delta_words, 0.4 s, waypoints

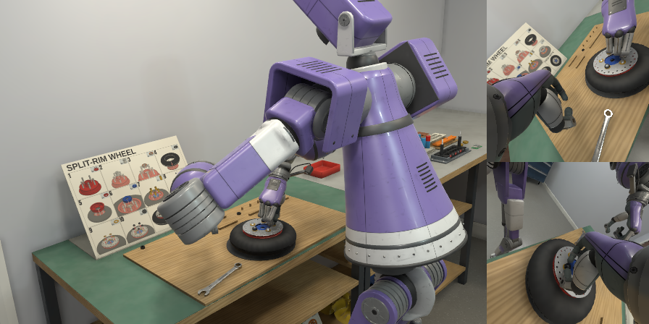R 56 643 1357, -14 99 -2, -37 -7 -93, 6, tips 18 31 106, 18 63 108, 7 43 74, -10 40 65. L -110 587 1217, 0 100 0, 24 0 -97, 9, tips 17 -30 106, 18 -64 108, 6 -43 74, -10 -40 66. Base. Camera 709, -1 31 95, 100 5 0

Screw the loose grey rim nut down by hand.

R up 1 near 3 tipaway 7 ccw 48 tipleft 1 open 1t500501500m500500500r500500500 L right 0 tipaway 0 open 1t500500500i501500500m500500500r500500500 B500500500
